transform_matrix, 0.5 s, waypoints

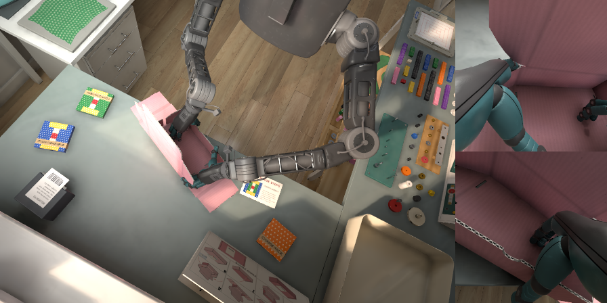R 465 -100 804, -13 5 -99, 94 -30 -14, 84, tips 15 -5 124, 20 93 126, 4 96 125, -12 91 122. L 557 16 844, -36 -66 -66, -93 22 29, 96, tips 15 36 106, 22 -132 105, 5 -133 106, -13 -131 104. Base. Camera 831 167 1814, -36 -8 -93, -53 84 13
right matrix: 0.308 0.943 -0.126 0.465 0.951 -0.303 0.052 -0.100 0.011 -0.136 -0.991 0.804; gripper: 0.084; thumb: 0.015 -0.005 0.124; index: 0.020 0.093 0.126; middle: 0.004 0.096 0.125; ring: -0.012 0.091 0.122
left matrix: 0.048 -0.931 -0.362 0.557 -0.723 0.218 -0.655 0.016 0.689 0.293 -0.663 0.844; gripper: 0.096; thumb: 0.015 0.036 0.106; index: 0.022 -0.132 0.105; middle: 0.005 -0.133 0.106; ring: -0.013 -0.131 0.104
base: 0.000 0.000 0.000

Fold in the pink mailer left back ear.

right matrix: 0.314 0.936 -0.157 0.462 0.950 -0.309 0.054 -0.100 0.002 -0.166 -0.986 0.794; gripper: 0.085; thumb: 0.015 -0.003 0.125; index: 0.021 0.096 0.125; ring: -0.012 0.090 0.122
left matrix: -0.001 -0.945 -0.328 0.549 -0.715 0.230 -0.660 0.016 0.699 0.234 -0.676 0.810; thumb: 0.015 0.037 0.106; index: 0.021 -0.125 0.110; middle: 0.004 -0.128 0.109
